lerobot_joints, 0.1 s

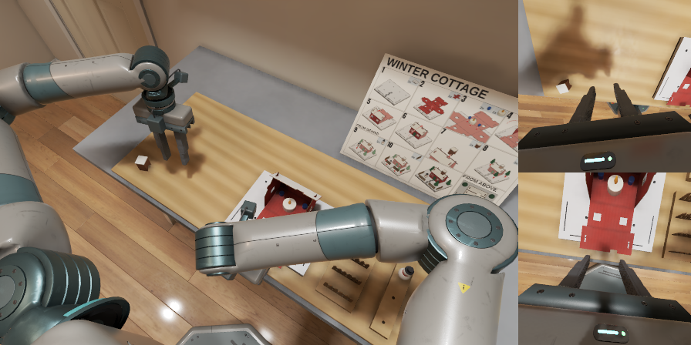R joints 94 -10 -100 125 -105 88 -52, 344 135 52, 26 4 -96, 15 -99 0, 70. L joints 104 83 -101 122 100 -95 64, 404 461 108, -13 -7 -99, 41 -91 1, 44. Torso joints 628. Base. Camera 212 -34 759, 39 38 -84, 67 -74 -2
{"right_j1.pos": 94.3, "right_j2.pos": -10.0, "right_j3.pos": -99.9, "right_j4.pos": 125.4, "right_j5.pos": -105.1, "right_j6.pos": 88.2, "right_j7.pos": -51.9, "right_grip.pos": 55, "left_j1.pos": 103.8, "left_j2.pos": 83.3, "left_j3.pos": -101.0, "left_j4.pos": 122.5, "left_j5.pos": 100.1, "left_j6.pos": -94.6, "left_j7.pos": 63.7, "left_grip.pos": 34, "t1.pos": 628.4, "forward.pos": 0.0, "left.pos": 0.0, "turn_left.pos": 0.0}

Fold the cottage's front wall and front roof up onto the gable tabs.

{"right_j1.pos": 94.3, "right_j2.pos": -10.0, "right_j3.pos": -99.9, "right_j4.pos": 125.4, "right_j5.pos": -105.1, "right_j6.pos": 88.2, "right_j7.pos": -51.9, "right_grip.pos": 55, "left_j1.pos": 102.9, "left_j2.pos": 94.3, "left_j3.pos": -100.5, "left_j4.pos": 124.5, "left_j5.pos": 93.0, "left_j6.pos": -94.0, "left_j7.pos": 58.2, "left_grip.pos": 34, "t1.pos": 628.1, "forward.pos": -0.1, "left.pos": 0.2, "turn_left.pos": 0.0}
